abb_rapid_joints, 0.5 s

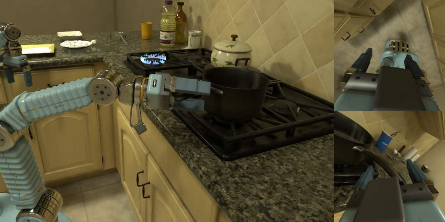R joints 71 -28 0 80 -7 22 -46, 153 -688 1067, 27 -96 -5, -66 -22 72, 94. L joints -34 13 -13 59 -17 115 15, 425 202 867, 0 0 -100, 0 -100 0, 94. Torso joints 160. Camera -405 -805 1311, 84 30 -45, 35 -93 4
T_ROB_R: MoveAbsJ [70.8,-28.5,0.0,80.3,-7.3,21.9,-45.8], vmax, fine, tool0;
T_ROB_R: g_MoveTo 94.0;
T_ROB_L: MoveAbsJ [-34.2,13.1,-13.0,58.5,-17.4,115.2,14.8], vmax, fine, tool0;
T_ROB_L: g_MoveTo 94.0;
Set_torso [159.6];

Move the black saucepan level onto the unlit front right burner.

T_ROB_R: MoveAbsJ [70.8,-37.1,0.2,88.0,-7.1,21.6,-44.2], vmax, fine, tool0;
T_ROB_L: MoveAbsJ [-34.2,13.2,-13.0,58.5,-17.4,115.2,14.8], vmax, fine, tool0;
